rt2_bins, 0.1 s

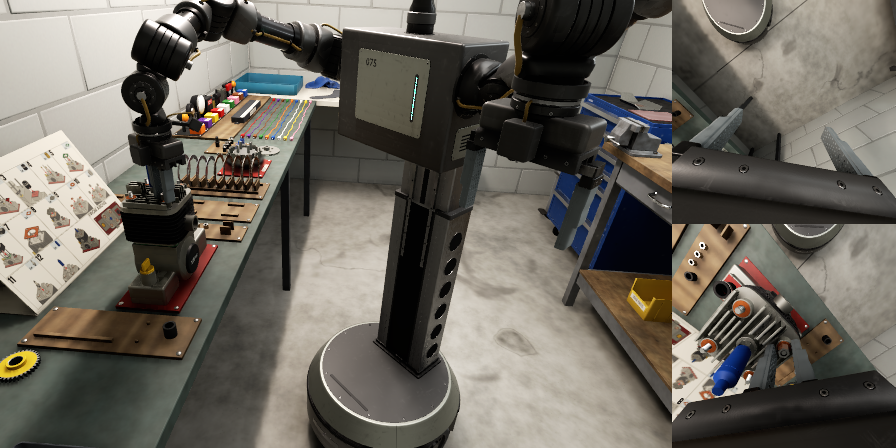R 627 -143 1060, 0 0 -100, -27 96 0, 22. L 440 485 1226, 0 0 -100, 0 100 0, 110. Base. Camera 878 670 1442, -58 -65 -49, -76 65 5

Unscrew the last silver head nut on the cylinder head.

0 128 127 129 128 128 128 255 128 128 128 128 128 128 0 128 128 128
